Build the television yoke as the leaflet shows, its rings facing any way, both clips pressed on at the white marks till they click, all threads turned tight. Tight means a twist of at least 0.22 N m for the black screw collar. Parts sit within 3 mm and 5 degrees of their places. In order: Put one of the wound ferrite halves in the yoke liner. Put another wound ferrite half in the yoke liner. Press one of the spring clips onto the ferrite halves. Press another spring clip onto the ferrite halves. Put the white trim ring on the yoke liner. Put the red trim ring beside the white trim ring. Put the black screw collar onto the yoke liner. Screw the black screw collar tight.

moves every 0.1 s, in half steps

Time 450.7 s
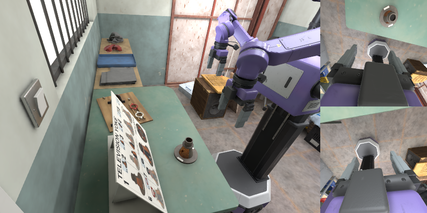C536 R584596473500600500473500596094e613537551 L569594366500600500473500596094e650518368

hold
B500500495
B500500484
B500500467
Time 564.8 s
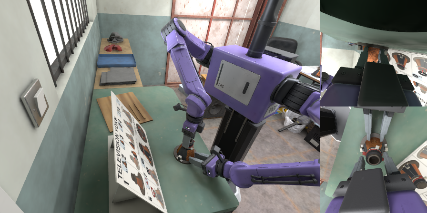C536 R541641377500600501446501416056e518542445 L547657369441546566425500434032e630570305

R498500500498352500500
R500500500500352500500e460558516
R498500500500354500500
R500500500500354500500e468558515
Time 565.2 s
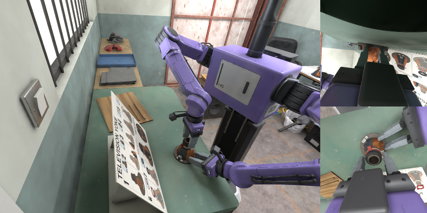C536 R541641377500600501533501406056e512551447 L547657369441546566425500434032e630570305

R500500500500354500500
R500500500498356500500e475556514
R498500500498376500500
R498500500500402500500
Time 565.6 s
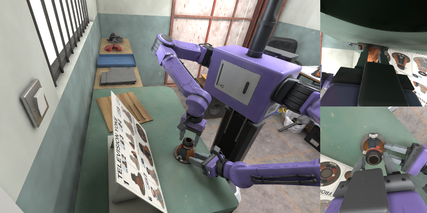C536 R541641377500600500589500454056e508559449 L548657369441546566425500434032e630570305

R498500500500438500500
hold
R500500500500488500500
hold
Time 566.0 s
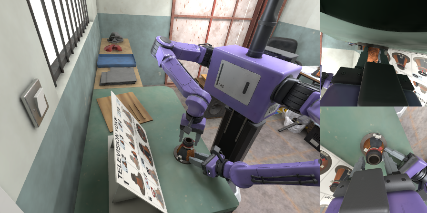C536 R541641377500600500596500473056e507562450 L548657369441546566425500434032e630570305

hold
hold
R500500500500500500460
R500500500500500500460
R500500500500500500460
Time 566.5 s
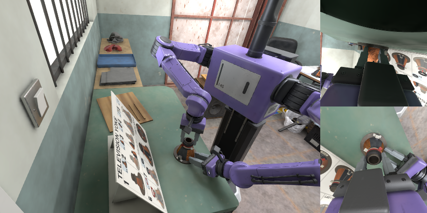C536 R541640377500600500596500473045e507562450 L548657369441546566425500434032e630570305

R500500500500500500490
R500502500500512500490
R500502500500532500490e502496498
R500504500500564500500
R500504500500598500500
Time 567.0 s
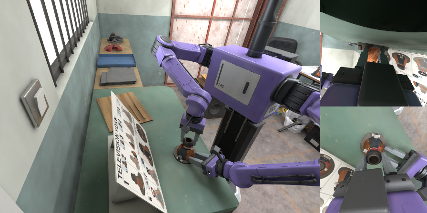C536 R541640377500600500592500460045e507561450 L547657369441546566425500434032e630570305

R500504500500624500500e517458490
R500504500500638500500
R500504500500642500500e525452486
R500504500500642500500
